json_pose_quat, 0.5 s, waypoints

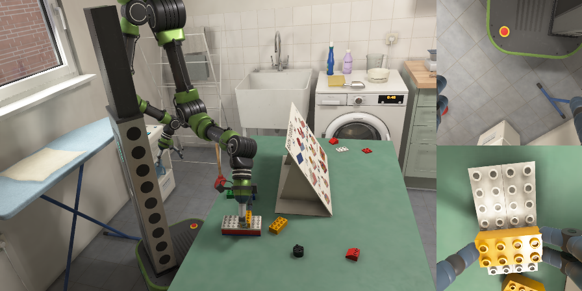R 70 -710 930, 2 0 -100, 61 79 1, 57, tips 0 -37 138, 12 37 140, -12 37 140. L 103 220 721, 4 -1 -100, -100 0 -4, 126, tips 0 75 145, 12 -74 147, -12 -74 147. Base. Camera -340 -1459 1627, 37 81 -44, 88 -46 -11
{"right": {"position": [0.070, -0.710, 0.930], "rotation": [0.008, 0.321, 0.947, 0.002], "gripper": 0.057, "thumb": [0.000, -0.037, 0.138], "index": [0.012, 0.037, 0.140], "middle": [-0.012, 0.037, 0.140]}, "left": {"position": [0.103, 0.220, 0.721], "rotation": [0.012, -0.706, 0.708, -0.015], "gripper": 0.126, "thumb": [0.000, 0.075, 0.145], "index": [0.012, -0.074, 0.147], "middle": [-0.012, -0.074, 0.147]}, "base": [0.000, 0.000, 0.000]}

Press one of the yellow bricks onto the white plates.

{"right": {"position": [0.070, -0.708, 0.906], "rotation": [0.008, 0.322, 0.947, 0.003], "gripper": 0.042, "thumb": [0.000, -0.014, 0.131], "index": [0.012, 0.019, 0.135], "middle": [-0.012, 0.019, 0.135]}, "left": {"position": [0.103, 0.221, 0.721]}}
